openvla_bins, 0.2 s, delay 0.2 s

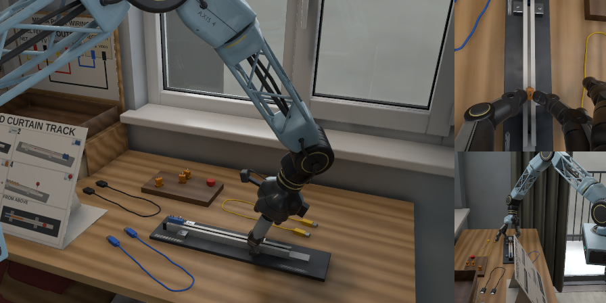R 70 199 1037, -35 73 58, 40 -45 80, 6, tips 0 -17 175, 30 94 176, 0 13 178, -30 95 177. Camera 666, 1 -91 -42

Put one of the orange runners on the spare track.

97 122 138 128 128 128 0 128 128 128 128 128 128 128 128 128 128 128 128
